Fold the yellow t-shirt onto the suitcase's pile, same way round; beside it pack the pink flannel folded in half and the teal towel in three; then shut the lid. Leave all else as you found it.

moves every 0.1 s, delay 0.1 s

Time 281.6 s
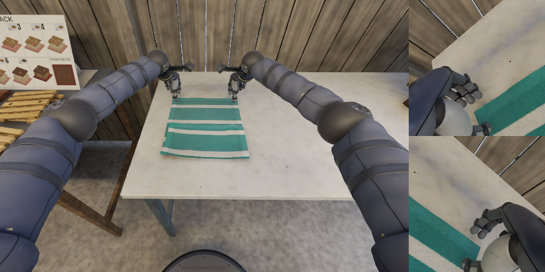C549 R530613409497600499494501600039t516520625i524573625m506574625r490540566l479539560e573565315 L467613410504600498496499400038t515480624i521427625m504427625r488426622l472424609e427564315 E500549

R500500500
hold
R500502501 L499502501
R500506501 L499506502
R500509501 L500508502
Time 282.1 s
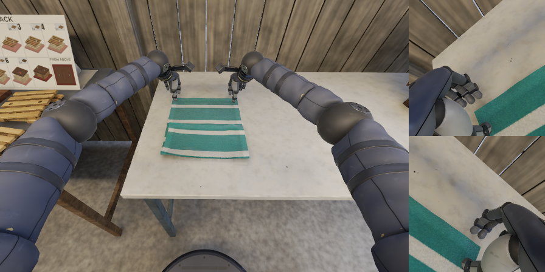C549 R530614409497600499494501600039t516520625i524573625m506574625r490540566l479539560e573565315 L467614411504600499496499400038t515480624i521427625m504427625r488426622l472424609e428564315 E500549

R500509502 L500509502
R500508502 L500508502
R499507501 L501507502
R500505501
Rt500501500 L500502500
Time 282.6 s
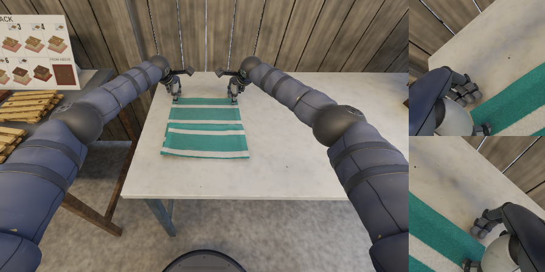C549 R530617410497600499494501600039t515520625i524573625m506574625r490540566l479539560e571567316 L467618412504600499496499400038t514480624i521427625m504427625r488426622l472424609e430566315 E500549

hold
hold
R500503499t500505500i500496500m500496500 L500501500t501497500i500504500m500504500r500504500l500505500
Ri500495500m500495500 L500501499t500496500r500505500
R501503498t500505500i500495500m500495500 L500501498i500505500m500505500r500505500l500505500
